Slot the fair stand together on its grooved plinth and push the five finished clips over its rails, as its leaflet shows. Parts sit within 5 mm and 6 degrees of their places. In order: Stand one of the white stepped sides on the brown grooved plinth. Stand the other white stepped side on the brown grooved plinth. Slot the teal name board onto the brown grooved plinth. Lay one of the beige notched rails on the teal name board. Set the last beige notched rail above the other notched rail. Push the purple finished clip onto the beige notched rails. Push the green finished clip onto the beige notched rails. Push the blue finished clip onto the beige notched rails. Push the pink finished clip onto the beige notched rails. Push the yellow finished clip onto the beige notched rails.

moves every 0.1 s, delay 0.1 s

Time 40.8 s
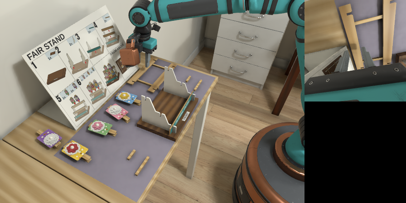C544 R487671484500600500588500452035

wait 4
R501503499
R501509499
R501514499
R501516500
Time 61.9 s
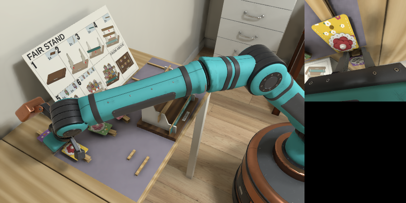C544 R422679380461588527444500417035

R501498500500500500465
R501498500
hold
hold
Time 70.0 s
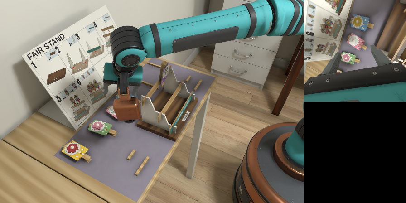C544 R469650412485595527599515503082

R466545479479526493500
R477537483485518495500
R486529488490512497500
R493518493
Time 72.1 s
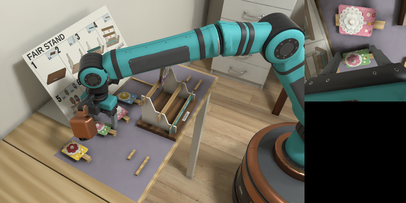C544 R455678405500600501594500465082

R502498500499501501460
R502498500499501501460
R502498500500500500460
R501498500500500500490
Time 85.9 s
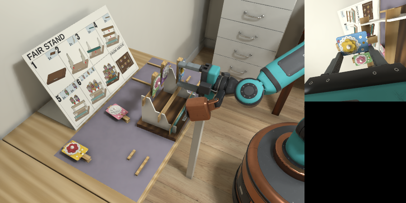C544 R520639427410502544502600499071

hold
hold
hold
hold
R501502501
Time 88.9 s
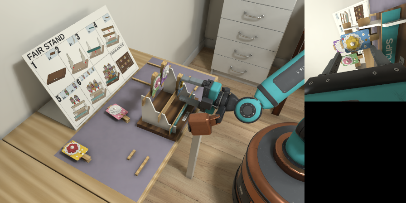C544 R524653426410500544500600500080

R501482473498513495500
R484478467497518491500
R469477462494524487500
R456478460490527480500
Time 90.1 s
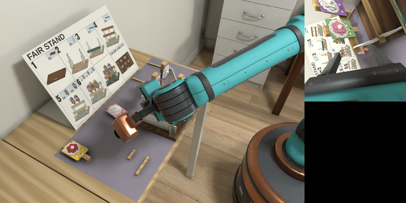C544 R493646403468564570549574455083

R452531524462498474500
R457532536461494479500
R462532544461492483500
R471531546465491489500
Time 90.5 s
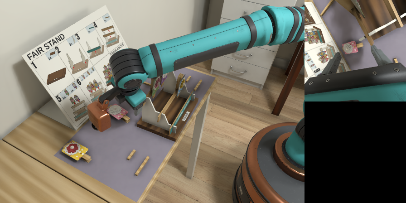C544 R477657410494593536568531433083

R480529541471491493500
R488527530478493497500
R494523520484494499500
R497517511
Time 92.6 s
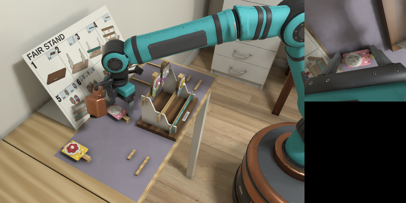C544 R469678423500600500577500436083

R501498500500500500460
R501498500500500500490
R501498500500500500490
R501498500500500500490
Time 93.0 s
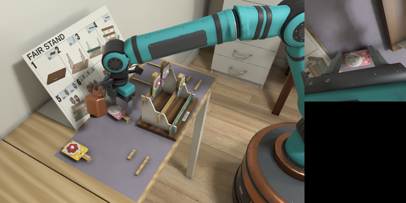C544 R469678423500600500577500436071

hold
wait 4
R501490500500500501500
R502479499501500502500
R502464495504500506500
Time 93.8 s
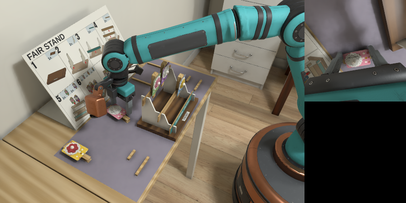C544 R469678423500600500577500436071

R503451489509500512500
R504441477515500519500
R507435466521500525500
R512435456526500530500
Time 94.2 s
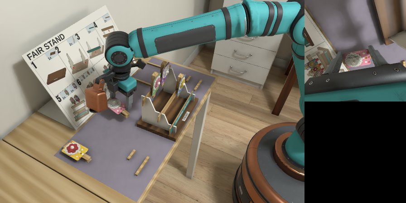C544 R470666421491599507576511436071

R518439451528499533500
R527446453529497534500
R536453458528495535500
R546461469527492536500
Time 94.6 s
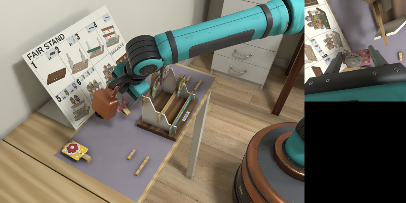C544 R474648408462587533567550445071

R553467478526491536500
R558475491525489536500
R561482500523489535500
R561491511521489534500
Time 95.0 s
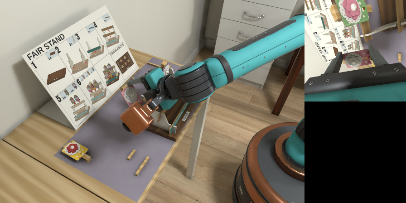C544 R486638401435560547548580465071

R559497519519489532500
R551504524516491527500
R542509526513493522500
R529514523510495517500
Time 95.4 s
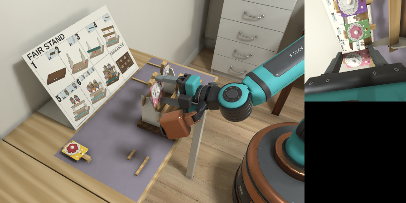C544 R504636404415523548519597488071

R518516518507497512500
R509512512
hold
R502501503
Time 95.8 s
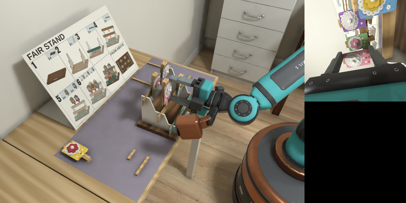C544 R512641411410501544501600499071

hold
hold
R502503501
R502507501499500501500
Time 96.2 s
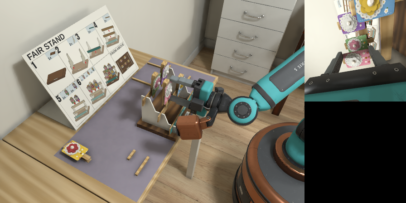C544 R513641412410500544500600500071

R502511501
R501513501
R501514501
R501516501
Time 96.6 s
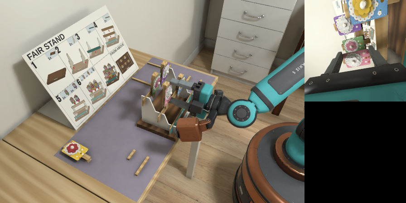C544 R513645412410500544500600499071

R501518500
R501519500
R501519500
R501518500
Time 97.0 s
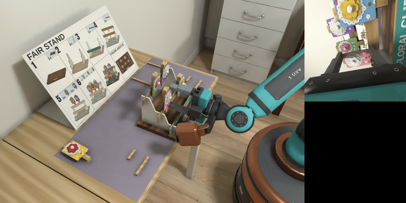C544 R513650412410500544499600499071

R502514500
R502509500
R502504500
hold
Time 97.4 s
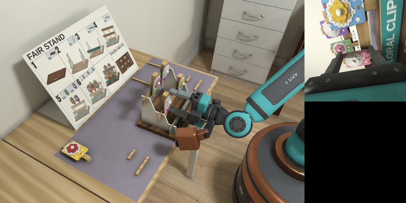C544 R513655412410500544499600499071

R501500500
hold
hold
R501497500500500500510
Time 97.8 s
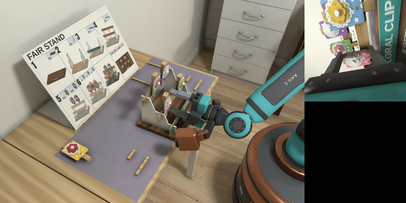C544 R513656412410500545499600499071

R501496500500500500509
hold
R502498499
R509496496
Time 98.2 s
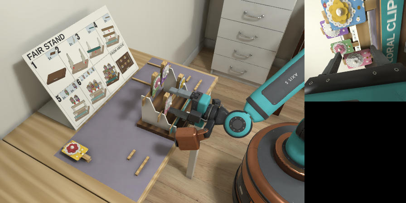C544 R513655412410500545500600499079

R516494492
R521491488498501500500
R522489484497502499500
R513489478494504498500
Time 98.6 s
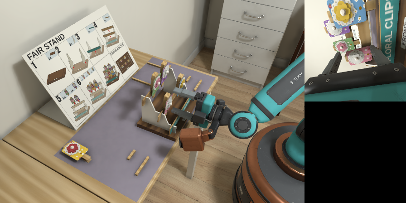C544 R516654411411500545499600499080

R502490473492506497500
R486491468488510496500
R470492464483513495500
R454495461477518493500
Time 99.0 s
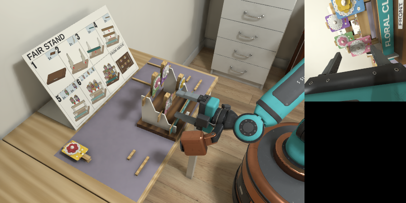C544 R517651402414507551502599490080

R441498462471522491500
R433502467466526490500
R429505473464528489460
R428508480462529489460
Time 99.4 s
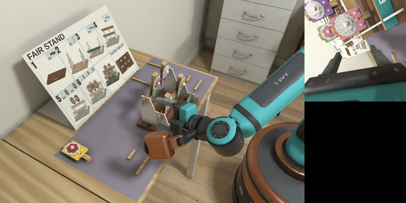C544 R499651392429531563505592460079

R429510486462529489465
R430512491461529489500
R431513493461529489500
R431514495461529490500
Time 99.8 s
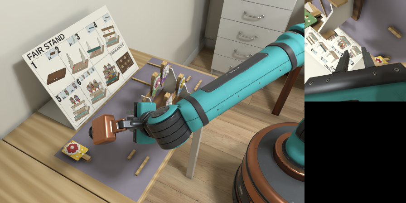C544 R478654387455564563497569428034

R430516495461529490500
R428517495461529490500
R426519494461528490500
R426521492463526491500
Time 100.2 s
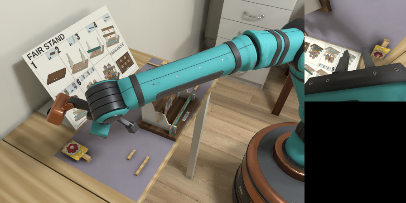C544 R456659385481589541478537410034

R429522491467524492500
R438522491473519493500
R449521492479515494500
R464521494485511496500
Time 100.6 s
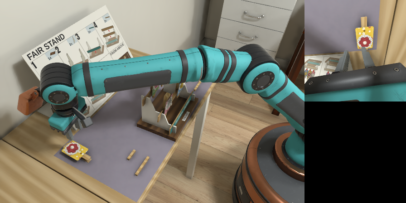C544 R437665383495599515459511410034

R476519495490508497500
R487514497494505499500
hold
hold
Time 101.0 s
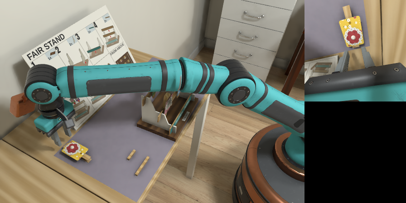C544 R427672381500600501450501414034

hold
hold
hold
R502505500
R502512500
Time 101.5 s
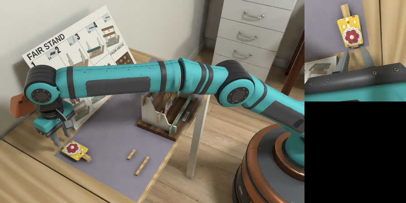C544 R426672381500600500449500414034

R502517499
R501518499
R501515499
R502511500
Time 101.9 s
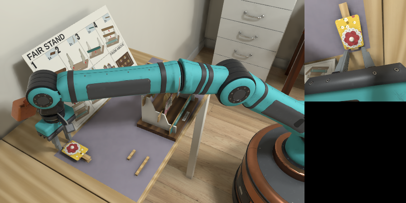C544 R427677381500600500449500414034

R502507500
hold
R501501500
hold
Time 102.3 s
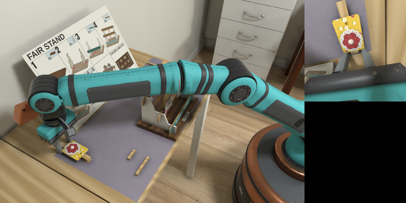C544 R427680381500600500449500414034

R501499500499500500466
hold
hold
hold
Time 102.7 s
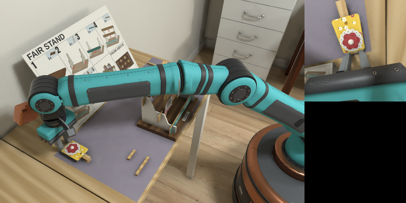C544 R426681381500600500449500414021

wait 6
R502489500
R503478500
R509463502
R517451504501500500500
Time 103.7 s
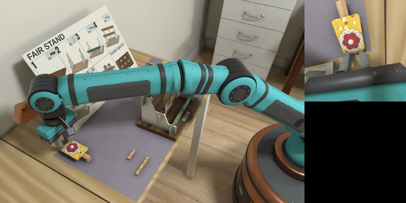C544 R427679381500600500449499414021

R529444507503500503500
R539440509505500506500
R547441512508500511500
R551442514510500515500
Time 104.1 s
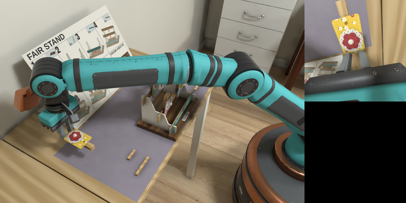C544 R433665382498600501449500414021

R552445516512500518500
R554446519514500521500
R555447521515499524500
R557447523517499527500
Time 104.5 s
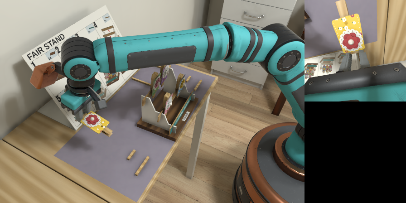C544 R447648387481597512449501414021

R558446525518498529500
R560447527519498532500
R562447529520497534500
R565448532521497536500
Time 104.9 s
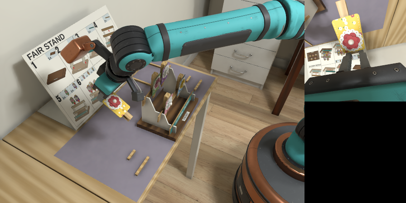C544 R464633394455584528450502414021

R567450534521496537500
R570456535520496537500
R571463535519496536500
R570475533517496533500
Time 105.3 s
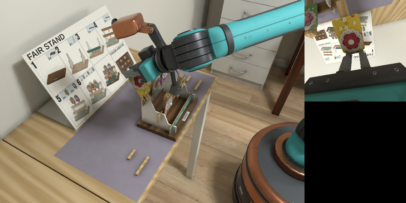C544 R483618405427554541452501413021

R566488530515497529500
R559504526513497525500
R553519522511498521500
R542530518509498517500
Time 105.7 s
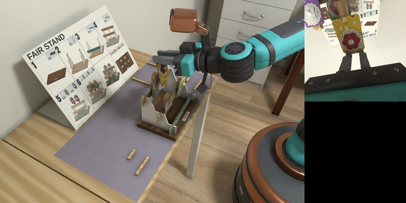C544 R503613415413520545454500411021

R531538515506499513500
R518538512504499509500
R508535509
R502524506
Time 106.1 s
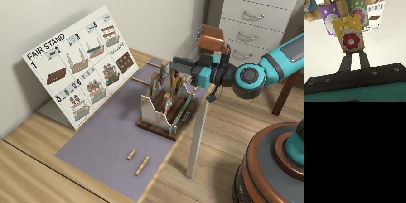C544 R514623420410502544456500410021

R501514503
hold
hold
hold
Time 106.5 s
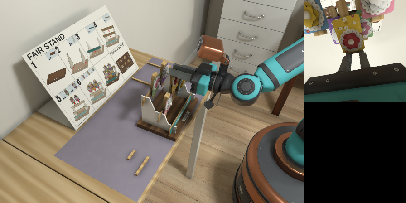C544 R514629421410500544456500410021

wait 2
R501502499
R501506499499500501500
R501510499
R501512500
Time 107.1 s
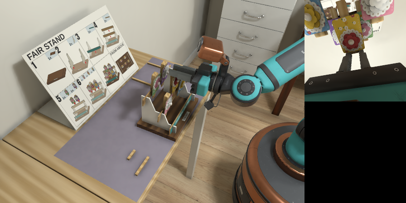C544 R514630421410500544456500410021

R501514500
R501516500
R501519500
R501520500
